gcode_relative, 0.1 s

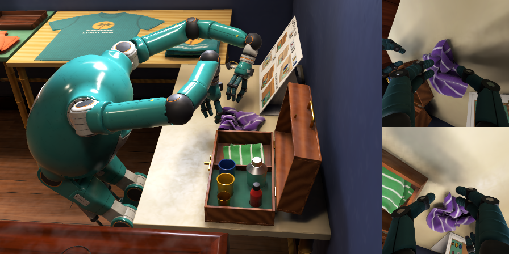R 480 7 890, 1 -1 -100, -62 79 -1, 39, tips 0 -29 145, 12 28 147, -12 28 147. L 557 165 879, -28 -50 -82, 40 72 -57, 43, tips 0 31 146, 12 -30 146, -12 -30 146. Base. Camera 640 -1384 1825, -14 81 -57, 99 13 -6

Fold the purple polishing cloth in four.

T1 G91 G1 X0.0 Y0.0 Z0.0 A0.0 B0.0 C0.0 S39.6
T2 G91 G1 X0.0 Y-0.6 Z-1.1 A0.2 B-0.2 C0.0 S46.4
T2 M100 (thumb) 0.0 1.8 0.3
T2 M100 (index) 0.0 -1.9 0.1
T2 M100 (middle) 0.0 -1.9 0.1
